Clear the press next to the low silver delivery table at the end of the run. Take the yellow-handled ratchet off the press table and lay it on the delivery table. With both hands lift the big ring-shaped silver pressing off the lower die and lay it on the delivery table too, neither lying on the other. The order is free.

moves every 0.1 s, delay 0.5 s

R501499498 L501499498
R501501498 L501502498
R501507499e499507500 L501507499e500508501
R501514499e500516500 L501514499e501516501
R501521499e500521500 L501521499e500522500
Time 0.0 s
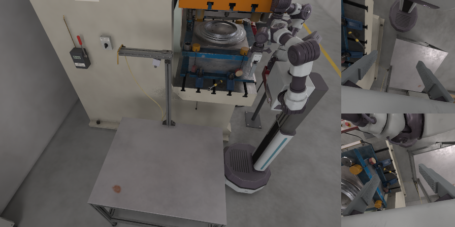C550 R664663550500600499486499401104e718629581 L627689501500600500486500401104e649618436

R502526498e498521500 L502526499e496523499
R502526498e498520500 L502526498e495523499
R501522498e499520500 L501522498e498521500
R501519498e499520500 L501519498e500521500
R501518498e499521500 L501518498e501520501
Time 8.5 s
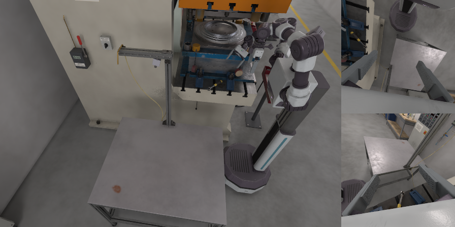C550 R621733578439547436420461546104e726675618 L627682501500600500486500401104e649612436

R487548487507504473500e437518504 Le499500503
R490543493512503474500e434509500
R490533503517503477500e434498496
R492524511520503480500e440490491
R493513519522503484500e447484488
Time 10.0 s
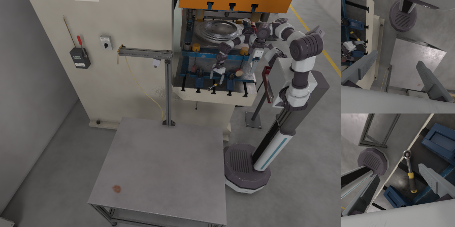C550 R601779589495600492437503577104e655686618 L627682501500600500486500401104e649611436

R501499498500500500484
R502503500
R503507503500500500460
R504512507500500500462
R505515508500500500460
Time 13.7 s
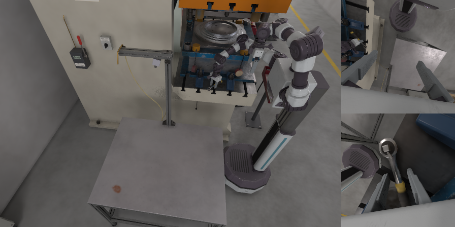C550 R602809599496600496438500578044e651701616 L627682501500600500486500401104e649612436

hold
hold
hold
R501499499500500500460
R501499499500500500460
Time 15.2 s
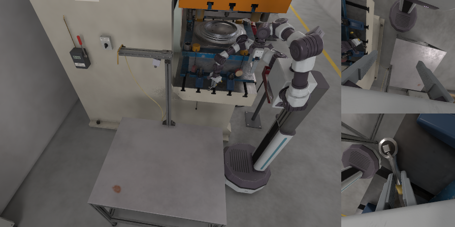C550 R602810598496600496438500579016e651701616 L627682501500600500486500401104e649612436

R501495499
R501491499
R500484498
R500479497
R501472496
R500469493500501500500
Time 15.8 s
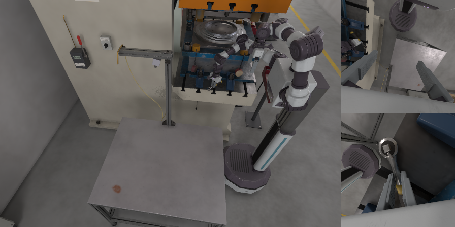C550 R602809598496600496438500578015e651701616 L627682501500600500486500401104e649612436

R499471486500504500500
R498478479500507500500
R495484469500510500500
R494490461500514500500
R494495455500516500500e473499483
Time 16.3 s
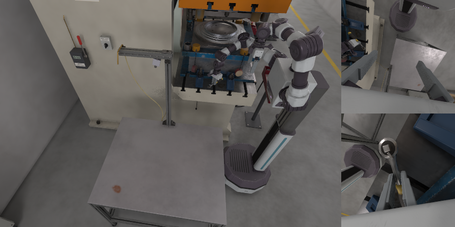C550 R602797597496600496439500579015e654695618 L627682501500600500486500401104e649612436

R493499452500517500500e469500480
R493499450500518500500e466501475
R493500449500518500500
R493501450499518500500
R494502450499519500500
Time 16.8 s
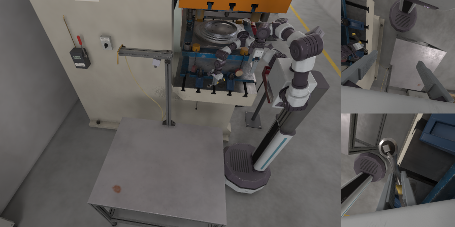C550 R599791580495600498457500590015e646693613 L627682501500600500486500401104e650612436

R494505452500518500500
R493510451500518501500
R493516452499518501500
R493521454498517501500e476519461
R494524455498516501500
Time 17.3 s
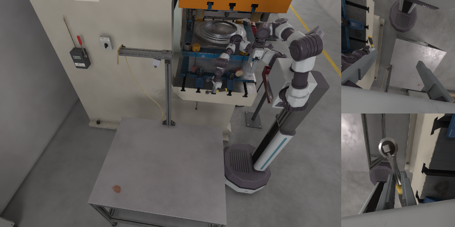C550 R594792555495600499489500599015e628695599 L627682501500600500486500401104e649611436

R494527455499517501500
R494528454499517501500
R494527455499517501500
R494527455498517501500
R494528455498516502500
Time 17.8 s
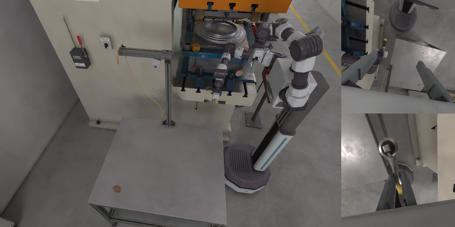C550 R590802530494600499521502598015e614704579 L627682501500600500486500401104e650612436

R494528455499516502500
R493528457499516502500
R494528459499516501500
R494528462499514501500
R495529468499511501500
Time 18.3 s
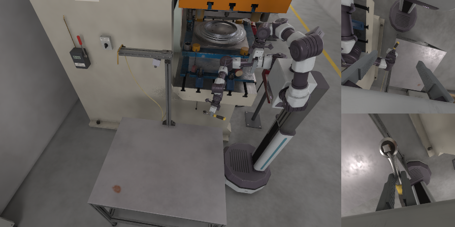C550 R586818506493600499551504586015e609719556 L627682500500600500486500401104e650612436

R496530475499508502500
R498529484499505502500
R499527491500502501500
R499523496
R500519499500500501500
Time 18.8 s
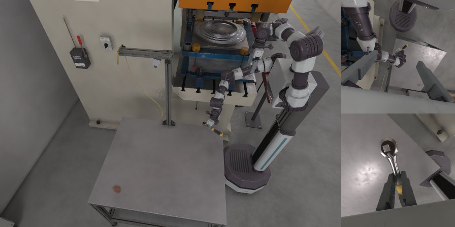C550 R582834485493600499572506569015e611732531 L627682500500600500486500401104e650612436

R500513500
R501508501
R501504501
R501502501
hold
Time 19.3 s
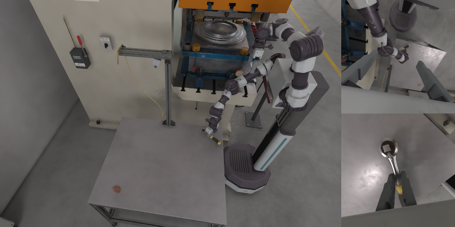C550 R581849479491600499575507566015e618741518 L627682500500600500486500401104e650612436

hold
hold
hold
hold
R501498501
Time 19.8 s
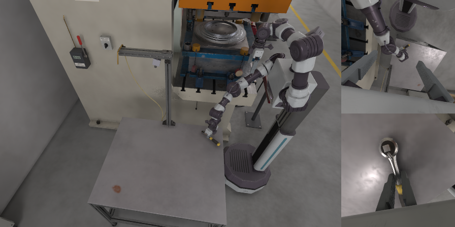C550 R581852479491600499575507566015e620743516 L627682500500600500486500401104e650612436

R501498502
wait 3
R502499500500500500528
hold
hold
R501499501
hold
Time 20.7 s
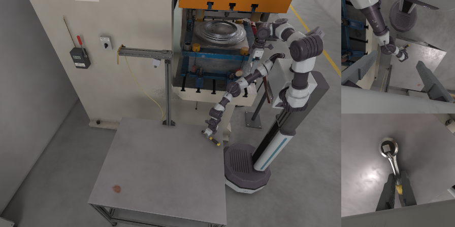C550 R581852480491600499575507566015e620743516 L627682500500600500486500401104e650612436

hold
hold
hold
R502496500e500496496 L502497500
R502490500e501490495 L502491500e498492501
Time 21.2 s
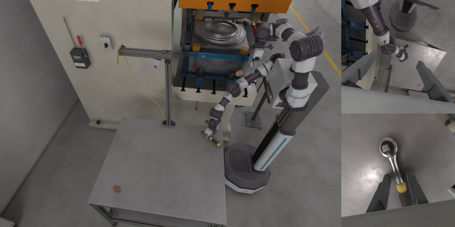C550 R581852480491600499575507566043e620743516 L627682500500600500486500401104e650612436

R501482501e501483496 L502484501e498484501
R501476502e500478498 L502477501e500479502
R501472501e498475501 L502472501e503477503
R502472501e498476502 L502473501e503478503
R502475501e500478500 L501476501e501479502
R501477501e501479497 L501478500e499479501
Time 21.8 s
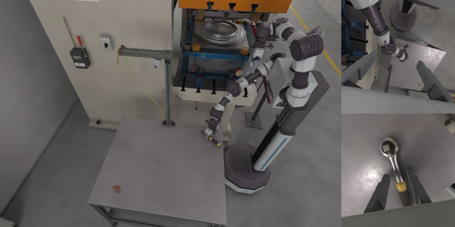C550 R581849479491600499575507566043e620739516 L627680500500600500486500401104e650608436

R501481501e503480494 L501481500e496480500
R501487500e505486491 L502488500e493484500
R502495500500500500500
hold
hold
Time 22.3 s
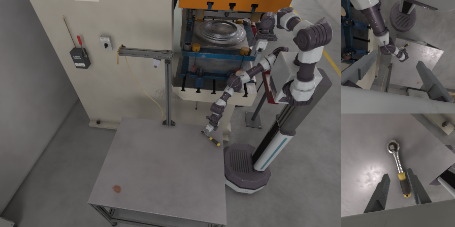C550 R581836480491600499575507566043e619726517 L627666500500600500486500401104e651596437

R501498501 L501499501
hold
hold
R503498499499499499500
R507499496498497498500
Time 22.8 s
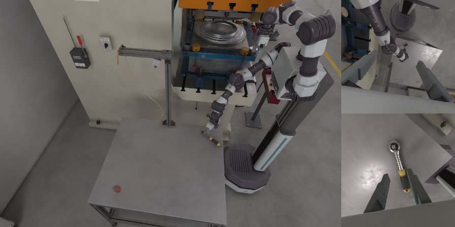C550 R581832479491600499575507566043e620722515 L627662500500600500486500401104e649591436

R511499493496495497500
R515499489494493495500e501505505
R516498486492490494500e503507506
R519497483490488494500e503508508
R518493480487486495500e501507513
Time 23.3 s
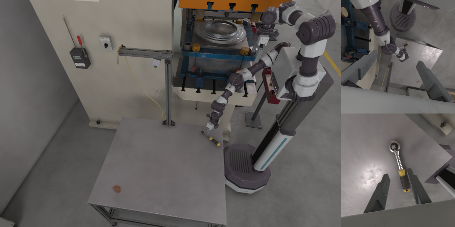C550 R582832479493600498574507567043e620722516 L627662500500600500486500401104e649591436

R518489477484484495500e502507513
R514484476482483497500e502508515
R510479475480482499500e504508517
R505475476477482502500e504510519
R498469479475482506500e504509521
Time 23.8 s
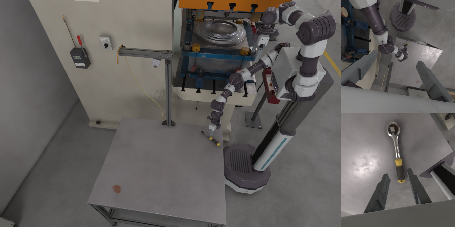C550 R589831471503599484563511577043e621726521 L627662500500600500486500401104e649591436

R491464484474483511500e505510524
R483459490474484515500e506509524
R476457497475486519500e507509524
R469454505475489523500e508509525
R465453514477491527500e510508526
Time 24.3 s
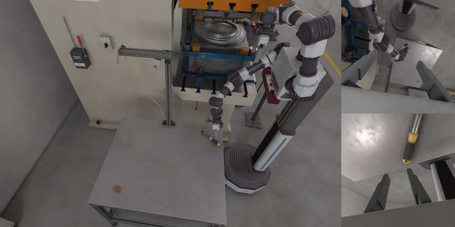C550 R594821459514587453536540584043e622731531 L627662500500600500486500401104e650592436

R462452523479493531500e510508526
R461453531482496533500e511507526
R462454539485499534500e511506525
R463455546489501535500e512505525
R466458549492502534500e511503523
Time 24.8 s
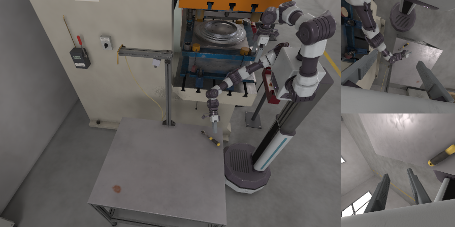C550 R581799457505562422494578562043e627736545 L627662500500600500486500401104e650592436

R470460552495504534500e511504522
R474463553498505532500e512503520
R479466552500506530500e511502518
R484470547501506527500e509501516
R488475542502505523500e508500514
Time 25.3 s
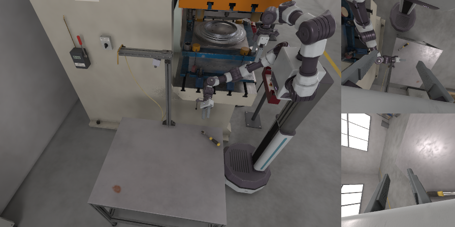C550 R560775477479535409443571540043e634739559 L627662500500600500486500401104e649591436

R491478536502505519500e506500512
R494482529502505515500e505500509
R497487521502504511500e503499506
R499491512501502507500e501498503
R500496505501501504500e499498502
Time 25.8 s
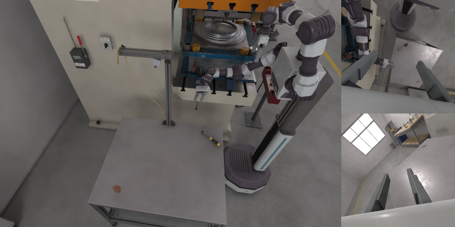C550 R548756507455514412417528547043e640741569 L627662501500600500486500401104e649592436

Re498499501
R501499498500500500500
hold
hold
hold
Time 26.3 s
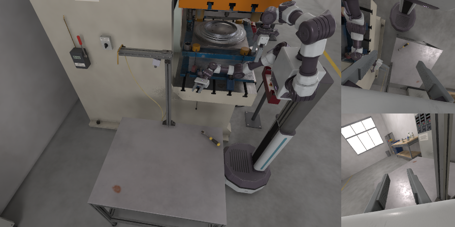C550 R545750518448508415416512553043e643741572 L627662501500600500486500401104e649591436

R502499498
R502499497
hold
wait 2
R504498503500501500500
R507496508500503499500
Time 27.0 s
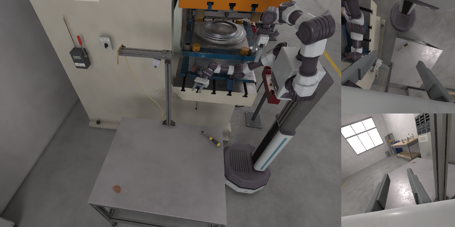C550 R545750517448508415416511553043e643741572 L627662501500600500486500401104e650592436

R511493515500506499500
R516490523501508499497
R522486532500510499500
R526484538500512498500
R527484542500514498500
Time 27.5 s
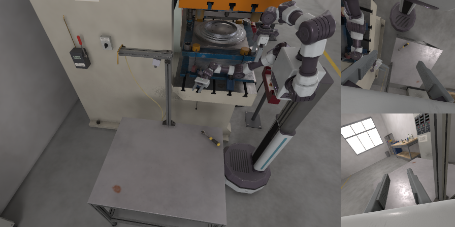C550 R547749520446509417417512555043e645743573 L627662501500600500486500401104e650592436

R527483544500515498500
R528483544500515498500
R529483544500515498500
R529483545500515498497e537500511
R529483545501514498500e534498510
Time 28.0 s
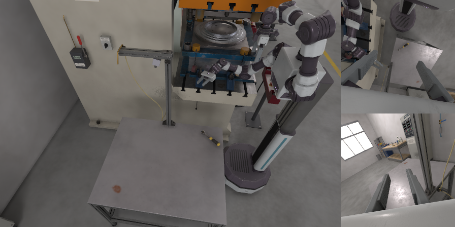C550 R558743537431512429430514570040e665750579 L627662501500600500486500401104e649592436

R529484545501514498500e533495511
R529484545500515497500e533493511
R529483545500515497500e532492511
R529483546500515498497e530491510
R530484547501515498500e530489510
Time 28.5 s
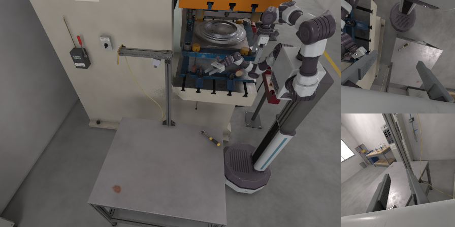C550 R573735562414516451453516587037e687751586 L627662501500600500486500401104e649592436

R531484546501515498500e529488509
R531483546500515498500e527487509
R531483547500515498500e525486509
R531484547501515497500e523485508
R531484547501515497497
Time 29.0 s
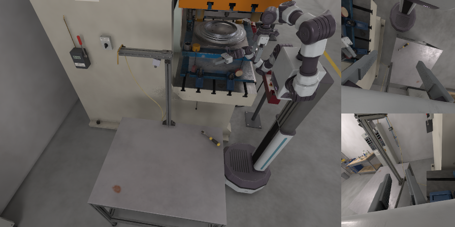C550 R589726586405520476479517596034e705746591 L627662501500600500486500401104e649592436

R530486548500516497500
R530488549500517498500
R530491551500518497500
R530494552501518497500
R529496553501518497500
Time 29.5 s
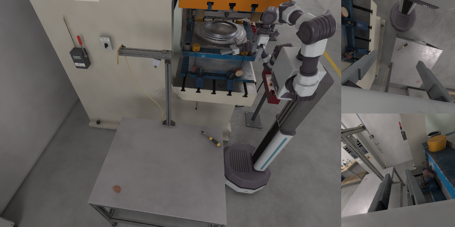C550 R606718611403525502506516599033e719738596 L627662501500600500486500401104e649591436

R529498554500519497500
R529499554500520497500
R530499554501520496500
R531499554501520496500
R531499553500520496500
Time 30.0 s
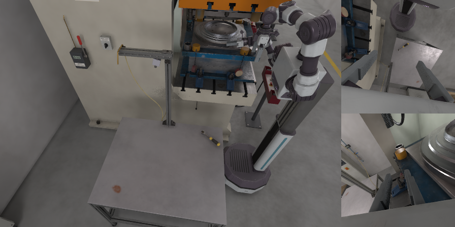C550 R621714638410529532537514592031e727732598 L627662501500600500486500401104e649592436

R532499553500520497500e494495508
R532499553501520497500e492496508
R532500552501520496500e492495508
R532499551501520496500
R533499551500520497500
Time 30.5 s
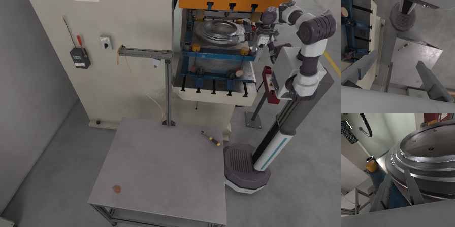C550 R638713670430534563570510571031e728728601 L627662501500600500486500401104e649592436

R533499550500520497500
R531499550501519497500
R527500548501516497500
R521501547500513497500
R513502546500510498500
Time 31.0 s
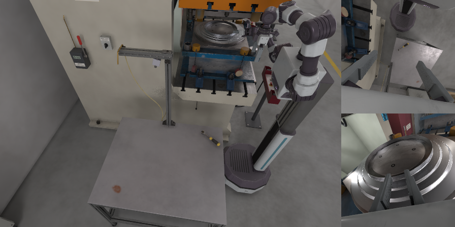C550 R653712694455537581588505546031e725724605 L627662501500600500486500401104e649592436

R505504543501507499500
R500505540501504499500
R498505534
R497505528
R499505520
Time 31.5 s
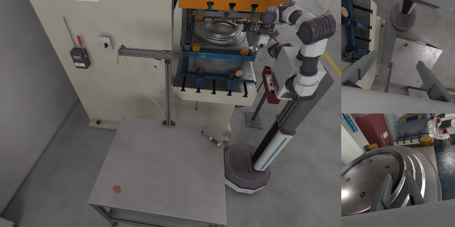C550 R664712721479538590597501522031e721714613 L627662501500600500486500401104e649592436

R501504513
R502504507
R502502503
hold
hold
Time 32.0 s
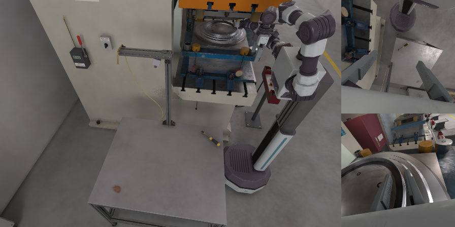C550 R662714738482537591598500519031e712702621 L627662501500600500486500401104e649592436

hold
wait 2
R504500499
R506500499
R506501499
R504502498
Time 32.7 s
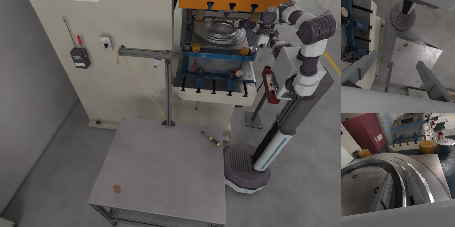C550 R662716741482537591598500519031e710700622 L627662501500600500486500401104e649592436

R502503498
R501504498
R501504498
R501503498
R501503498
R501503498
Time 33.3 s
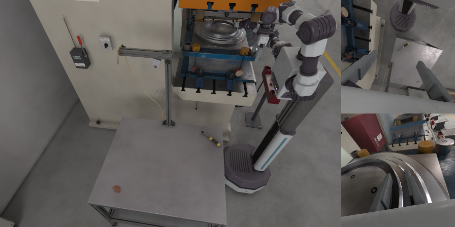C550 R664717741483537591598500519031e711701621 L627662501500600500486500401104e649592436

R501503498
R501503497
R502503497
hold
R501498498
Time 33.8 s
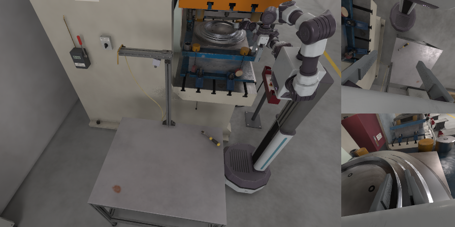C550 R664720741482537591598500519031e711702621 L627662501500600500486500401104e649592436

R501498498
hold
hold
hold
hold
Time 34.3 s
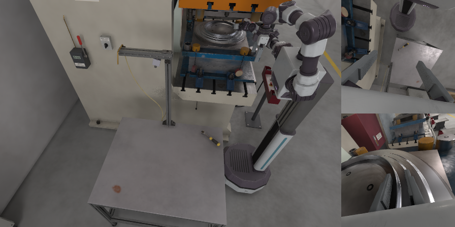C550 R664721741483538591598500519031e711702621 L627662501500600500486500401104e649592436

R502498498500500500468
hold
hold
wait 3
R503499498
hold
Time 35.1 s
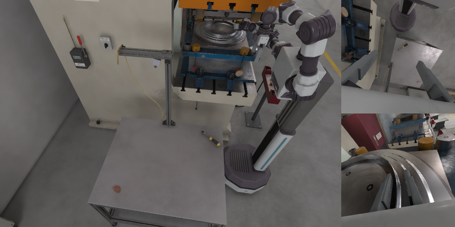C550 R664721741483538591598500519021e711702621 L627662501500600500486500401104e649592436

hold
hold
hold
R502498498 L501502500501499499500
R502497498500500500500 L499506503502497498500
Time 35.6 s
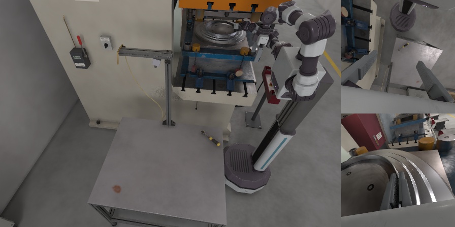C550 R664721741483538591598500519006e711702621 L627662501500600500486500401104e649592436

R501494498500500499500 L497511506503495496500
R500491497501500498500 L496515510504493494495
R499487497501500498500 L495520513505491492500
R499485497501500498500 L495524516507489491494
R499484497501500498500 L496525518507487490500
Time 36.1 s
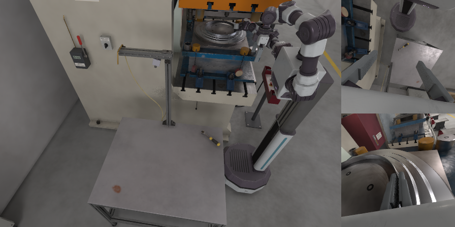C550 R664721741483538591598500519006e711702621 L627663501501600501487501401104e647592435

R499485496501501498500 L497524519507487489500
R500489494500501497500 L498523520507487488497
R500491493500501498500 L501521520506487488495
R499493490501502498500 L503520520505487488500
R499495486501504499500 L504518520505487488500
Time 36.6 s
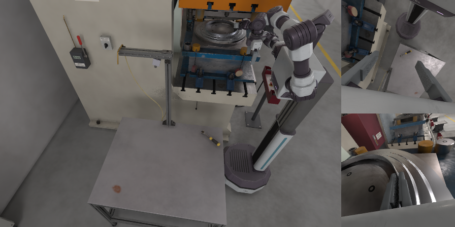C550 R664717741484538591598495519007e711699622 L624673509514598510504510401096e628602435

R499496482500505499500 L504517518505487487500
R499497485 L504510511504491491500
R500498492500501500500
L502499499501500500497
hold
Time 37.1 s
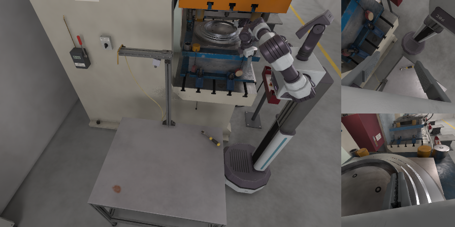C550 R662712738488537592598491517000e712700621 L623685520531592525531515406091e610618436

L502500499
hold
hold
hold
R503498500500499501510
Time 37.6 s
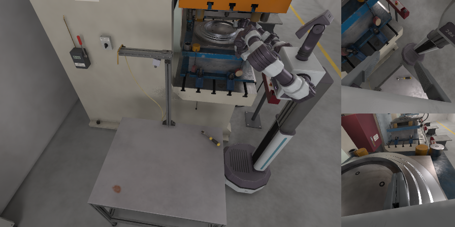C550 R661712734491537592599490513000e713701621 L624689525537587532542515410089e605624435

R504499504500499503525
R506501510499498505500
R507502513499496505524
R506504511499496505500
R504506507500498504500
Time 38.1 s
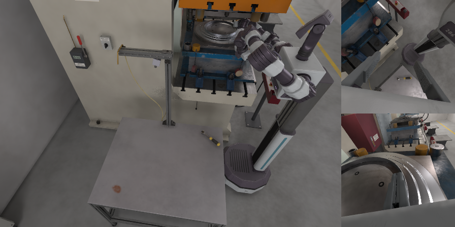C550 R661712734491537592599491513000e713701621 L624689525537587532542515410088e605624435

R503505503500499502500
R502504499
hold
hold
R502499498
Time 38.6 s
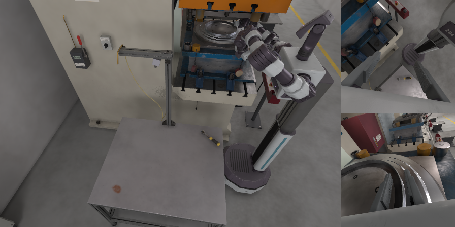C550 R664714740484538591598499518033e711700621 L624689525537587532542515410088e605624435

hold
hold
R502501498
R501503498
R501504498
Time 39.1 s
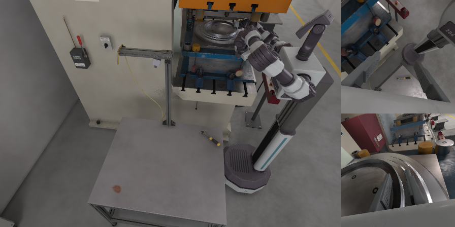C550 R664716741483537591598500519033e711700621 L624689525537587532542515410088e605624435

R501504497
R502504497
R502504498
R501503498
R501504498
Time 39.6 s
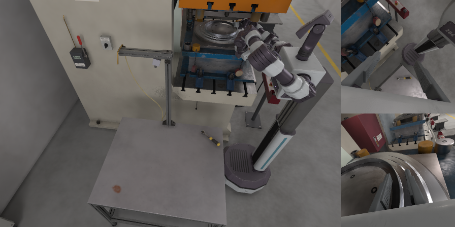C550 R664717741483537591598500519033e711700621 L624689525537587532542515410088e605624435

R501504498
R501503498
R501501497
hold
hold
